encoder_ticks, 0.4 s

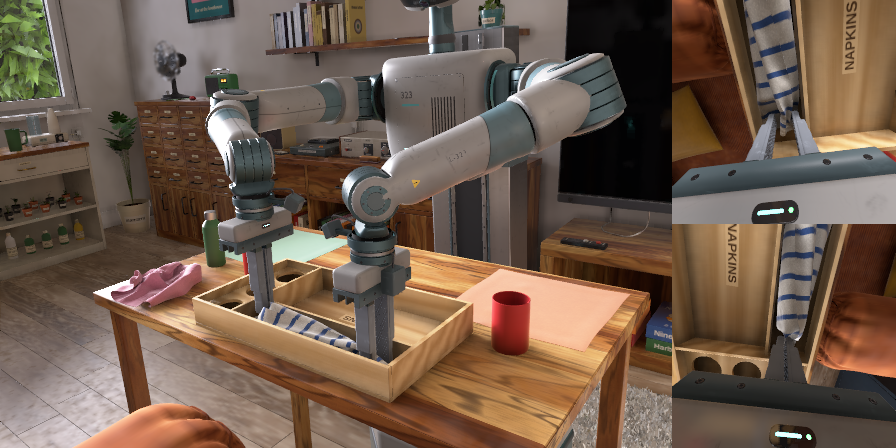R joints 92 7 -102 66 -85 81 -32, 707 -27 51, 0 0 -100, 100 0 0, 3. L joints 94 33 -112 77 98 -70 -47, 713 220 21, 1 0 -100, -100 -1 -1, 30. Torso joints 604. Base. Camera 1309 674 460, -72 -63 -28, -64 77 -6
3092,2126,884,2798,1084,2972,1689,3,3117,2420,775,2928,3168,1256,1513,30,604,0,0,2048

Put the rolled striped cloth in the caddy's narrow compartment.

3092,2126,885,2797,1084,2972,1688,0,3116,2420,775,2926,3168,1257,1512,24,604,0,0,2048
